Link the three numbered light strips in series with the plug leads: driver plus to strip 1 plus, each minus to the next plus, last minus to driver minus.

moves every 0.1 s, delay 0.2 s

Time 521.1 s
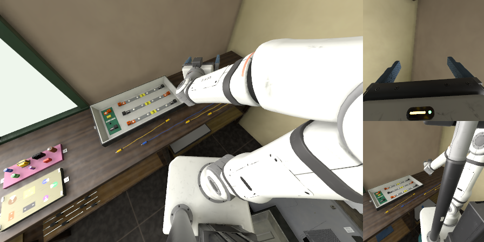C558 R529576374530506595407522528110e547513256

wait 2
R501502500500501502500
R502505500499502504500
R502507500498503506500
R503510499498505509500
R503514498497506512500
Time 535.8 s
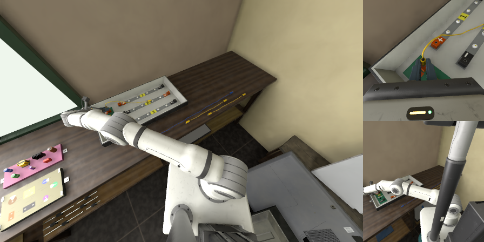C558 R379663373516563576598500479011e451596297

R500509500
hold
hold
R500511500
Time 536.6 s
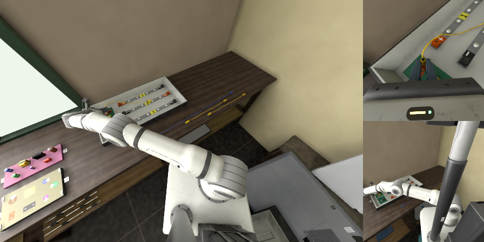C558 R378664373516562577598501479011e450598297

hold
R501511500
R501512500
R501506500
R501501500
R501499500
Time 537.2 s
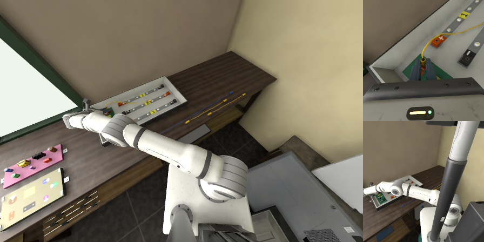C558 R378665373516562577598501479011e450598297

R501498500
hold
hold
R501499500500500500512
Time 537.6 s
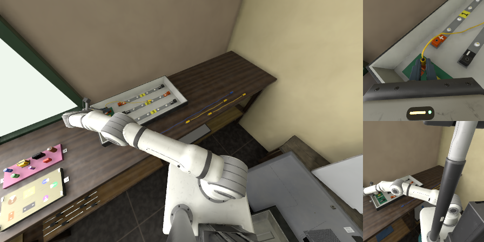C558 R379665373516563576598500479011e451597297

hold
hold
hold
hold
hold
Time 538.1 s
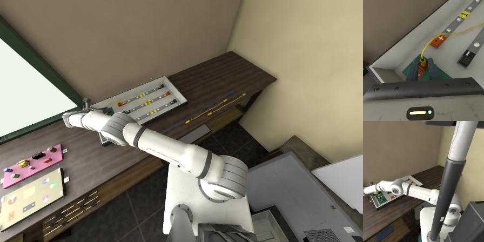C558 R379665373516563576598501479021e451596297

hold
R500493494
R502486488500500499500
R507483489498498494500
R512485494496495489500
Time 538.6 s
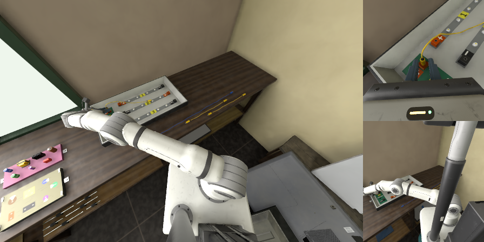C558 R379663371516563576598500479023e451595297

R515489499495494486500
R517491500494494484500
R517493502493493483500
R517494504493493484500
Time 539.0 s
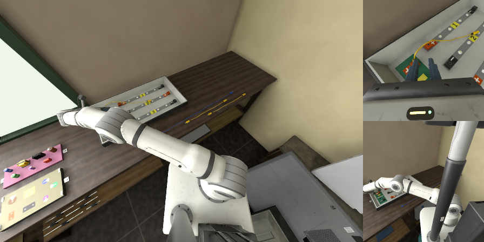C558 R383658369520564574598486486023e453587295

R517495505492493484500
R518497506492493484500
R517497507492493485500
R517497507491493485500
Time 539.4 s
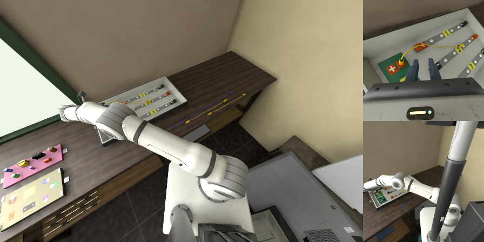C558 R392655371530566569591458501023e454584297

R516497507491492485500
R517497507491492485500
R517497507490493486500
R516498507489493486500
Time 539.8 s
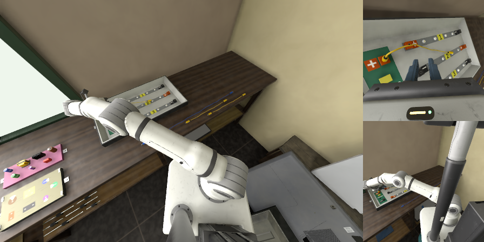C558 R399654374537567564578440518023e456582300

R516498508489492486500
R517498509489492486500
R516498508489492487500
R516499508489492487500
